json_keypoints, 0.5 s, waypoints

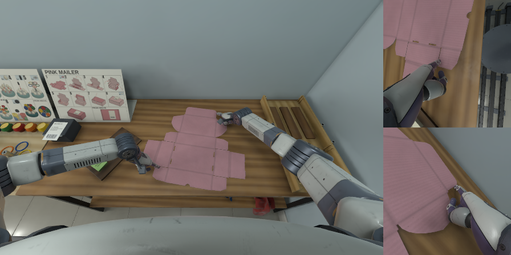R 665 -202 769, -7 -1 -100, 97 25 -8, 0, tips 26 83 87, 28 146 94, 6 40 64, -10 38 58, -21 38 54. L 360 240 825, -36 44 -82, -53 63 57, 0, tips 27 -83 87, 27 -142 99, 5 -40 64, -9 -38 59, -21 -38 54. Base. Head 0 54. Camera 122 -1 1526, 58 0 -81, 0 -100 0
{"right": {"points": [674.1, -199.9, 888.3, 655.6, -204.2, 769.4, 674.9, -199.2, 767.9], "thumb": [26.5, 83.3, 87.3], "index": [28.4, 145.6, 94.2], "middle": [5.5, 40.4, 63.9], "ring": [-10.0, 37.6, 58.4], "little": [-21.2, 37.8, 54.4]}, "left": {"points": [403.1, 188.1, 923.6, 354.6, 246.7, 830.3, 365.2, 234.1, 819.0], "thumb": [26.6, -83.3, 87.4], "index": [27.1, -142.1, 99.0], "middle": [5.0, -40.0, 64.3], "ring": [-9.5, -37.9, 58.8], "little": [-20.9, -37.8, 54.3]}, "base": [0.0, 0.0, 0.000], "head": [-0.001, 0.951]}

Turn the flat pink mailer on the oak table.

{"right": {"points": [683.9, -152.4, 888.5, 667.5, -156.6, 769.3, 686.8, -151.6, 768.1], "thumb": [27.3, 83.2, 87.4], "index": [25.1, 139.7, 101.4], "middle": [5.6, 40.2, 64.6], "ring": [-10.3, 38.0, 58.7], "little": [-20.5, 37.6, 54.6]}, "left": {"points": [384.2, 202.7, 919.7, 333.8, 262.9, 828.4, 344.2, 250.5, 816.6], "thumb": [26.5, -83.2, 87.4], "index": [26.8, -149.7, 88.0], "middle": [5.0, -40.1, 64.3], "ring": [-9.4, -37.1, 59.7], "little": [-20.6, -37.9, 54.1]}, "head": [-0.004, 0.950]}
